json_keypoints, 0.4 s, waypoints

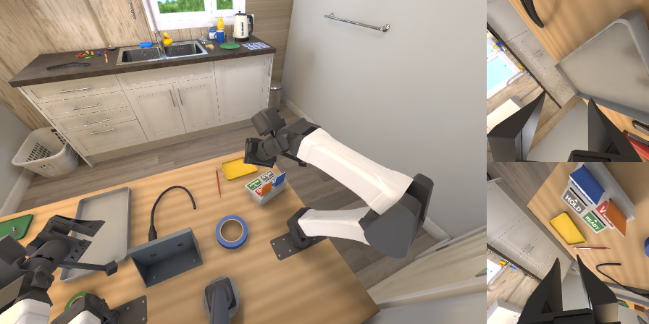R 307 -265 942, 60 14 -79, -76 40 -50, 31. L 280 301 868, 86 -7 -50, -29 74 -61, 75. Camera -86 -30 1406, 64 -26 -73, -38 -93 0
{"right": {"points": [235.3, -282.0, 1036.7, 326.3, -274.9, 954.8, 287.7, -254.5, 929.3]}, "left": {"points": [176.6, 309.3, 927.8, 266.1, 335.7, 838.6, 294.0, 265.8, 896.6]}}

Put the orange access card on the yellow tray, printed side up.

{"right": {"points": [230.6, -262.8, 1042.3, 285.0, -250.6, 933.1, 236.2, -252.8, 920.2]}}
